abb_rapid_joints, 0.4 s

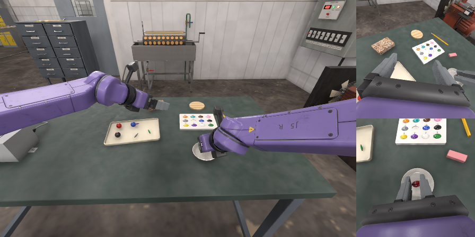R joints 163 10 27 119 110 24 53, 535 -86 40, 61 17 -78, 27 -96 0, 24. L joints 134 41 56 95 105 35 0, 648 100 152, 66 -52 -55, -62 -78 0, 94. Torso joints 562. Base. Camera 138 2 435, 82 2 -58, 2 -100 0
T_ROB_R: MoveAbsJ [163.1,10.2,27.4,118.9,110.1,23.6,52.7], vmax, fine, tool0;
T_ROB_R: g_MoveTo 24.0;
T_ROB_L: MoveAbsJ [134.4,41.2,56.4,95.0,104.8,34.9,0.5], vmax, fine, tool0;
T_ROB_L: g_MoveTo 94.0;
Set_torso [562.1];
Set_base [0.0,0.0,0.0];

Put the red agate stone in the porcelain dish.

T_ROB_R: MoveAbsJ [162.5,7.1,25.8,119.7,108.4,19.4,58.1], vmax, fine, tool0;
T_ROB_R: g_MoveTo 21.4;
